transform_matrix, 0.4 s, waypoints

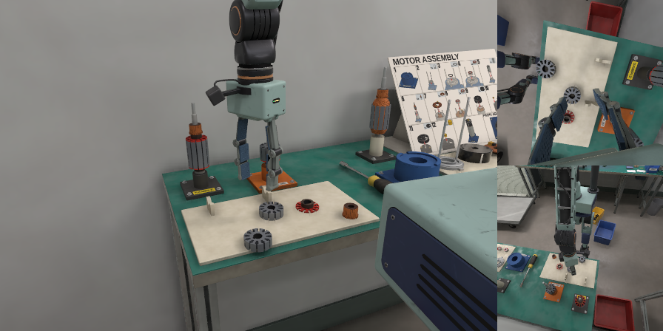R 498 158 87, 1 0 -100, 84 54 1, 63. Base. Camera -102 312 362, 90 -21 -38, -24 -97 -4
matrix: -0.538 0.843 0.010 0.498 0.843 0.538 0.004 0.158 -0.002 0.010 -1.000 0.087; gripper: 0.063
base: 0.000 0.000 0.000

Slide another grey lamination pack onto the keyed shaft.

matrix: -0.432 0.902 0.002 0.392 0.902 0.432 0.006 0.191 0.004 0.004 -1.000 0.060
